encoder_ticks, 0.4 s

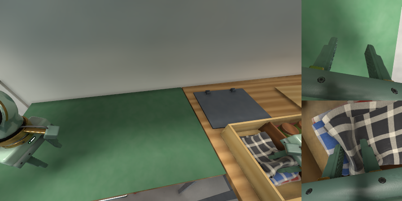R joints 124 133 -118 140 107 -107 -44, 229 -460 56, 11 4 -99, 99 -3 11, 29. L joints 89 68 -80 136 123 -113 -7, 369 269 112, 1 1 -100, -93 37 0, 49. Torso joints 256. Base. Head -10 46. Camera 180 -14 491, 68 -12 -72, -17 -98 0
3461,3560,710,3635,3271,829,1543,29,3065,2827,1139,3596,3449,757,1966,49,256,0,0,2048,1933,2571

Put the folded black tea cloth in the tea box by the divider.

3399,3512,756,3628,3350,779,1594,34,3062,2826,1138,3596,3446,759,1965,49,257,0,0,2048,1934,2571
